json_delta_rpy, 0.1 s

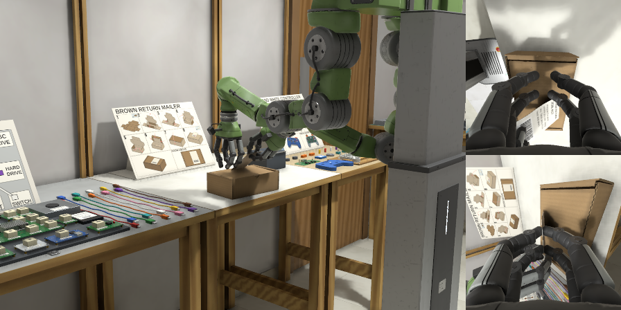R 506 9 139, 79 -5 -61, -61 4 -79, 0, tips 18 -7 146, 18 5 146, -18 6 146, -18 -5 146. L 557 87 107, 0 0 -100, 99 -12 0, 17, tips 19 18 148, 18 -14 146, -18 -14 146, -18 16 147. Base. Camera -771 1524 500, 66 -73 -18, -74 -67 0

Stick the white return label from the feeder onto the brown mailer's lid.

{"right": {"position": {"x": 0.2, "y": 0.5, "z": -0.3}, "rotation": {"roll": -0.4, "pitch": -3.5, "yaw": -1.0}, "thumb": {"thumb_x": 0.0, "thumb_y": -1.3, "thumb_z": 0.2}, "index": {"index_x": 0.0, "index_y": 1.1, "index_z": 1.1}, "middle": {"middle_x": 0.0, "middle_y": 1.2, "middle_z": 0.1}, "ring": {"ring_x": 0.0, "ring_y": -1.1, "ring_z": 1.1}}, "left": {"position": {"x": 5.7, "y": -9.7, "z": 5.5}, "rotation": {"roll": 0.0, "pitch": 0.7, "yaw": 0.0}, "grip": 0.11}}
